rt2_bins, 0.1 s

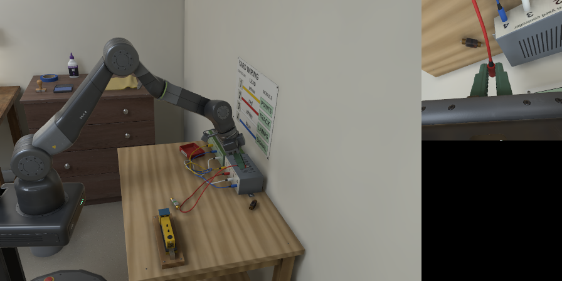R 760 79 149, 42 -9 -90, 19 98 0, 11. Base. Camera 533 -1015 815, 9 88 -46, 100 -8 4

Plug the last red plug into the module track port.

0 121 145 128 127 128 132 255 128 128 128
